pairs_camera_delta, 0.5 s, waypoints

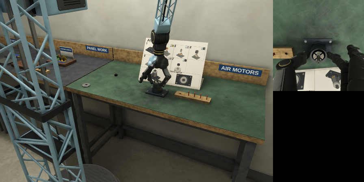R 127 -54 1276, 0 87 50, -86 -25 44, 51, tips 0 -38 175, 30 99 175, 0 36 178, -30 99 175. Camera 625, -2 -88 -47

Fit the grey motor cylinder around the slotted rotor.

position x=-1 y=-22 z=-11 grip=+14 thumb thumb_x=+0 thumb_y=-8 thumb_z=+0 index index_x=+0 index_y=+19 index_z=-12 middle middle_x=+0 middle_y=+6 middle_z=+0 ring ring_x=+0 ring_y=+15 ring_z=-9
